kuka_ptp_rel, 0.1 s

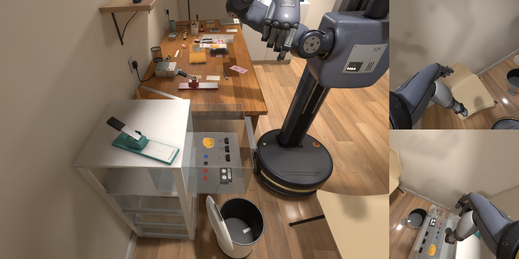R joints 20 116 17 104 107 -87 28, 391 -441 1191, -2 -4 -100, 98 -18 -2, 38, tips 15 9 118, 16 81 114, 6 44 75, -10 40 66, -22 39 59. L joints 132 9 -82 91 -85 98 -97, 437 -62 1186, 0 0 -100, -100 0 0, 96, tips 15 12 123, 21 -106 124, 4 -106 125, -13 -107 122, -28 -104 102. Torso joints 587. Camera 900 -622 1416, -70 -8 -71, -6 100 -5

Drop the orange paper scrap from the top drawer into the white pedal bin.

R: PTP_REL {A1 3.75, A2 -2.16, A3 -4.59, A4 3.60, A5 -4.50, A6 -1.38, A7 4.60}
R: GRIP(32.1)
R: SET_thumb({thumb_x 0.1, thumb_y -1.6, thumb_z 1.2})
R: SET_index({index_x 1.0, index_y -3.5, index_z -5.0})
